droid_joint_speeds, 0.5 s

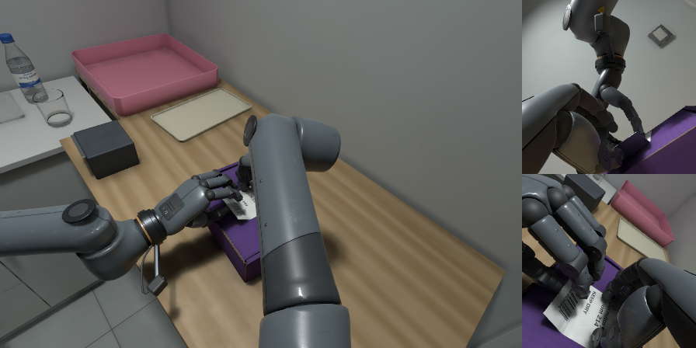R joints 45 34 -48 89 74 -64 -31, 582 -18 91, 0 -2 -100, 19 98 -2, 36, tips 17 21 123, 26 75 125, 6 72 125, -15 73 121. L joints -8 13 -43 115 100 37 -100, 516 -11 107, 84 -9 -53, -53 7 -85, 21, tips 17 -28 123, 25 -65 125, 6 -65 124, -14 -65 121. Torso joints 728. Base. Camera 278 -289 551, 54 46 -70, 70 -71 8

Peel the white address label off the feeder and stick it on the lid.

[0.00, -0.01, 0.00, -0.01, 0.00, 0.00, 0.00, 0.58, 0.000, 0.000, 0.000, -0.002, -0.006, 0.001, 0.000, 0.003, -0.001, 0.000, 0.000, 0.000, -0.20, 0.27, 0.06, 0.36, 0.29, -0.10, -0.21, 0.63, 0.000, 0.018, 0.000, 0.002, -0.019, 0.000, 0.000, -0.018, 0.000, -0.002, -0.018, 0.000, 0.000, 0.000, 0.000, 0.000]
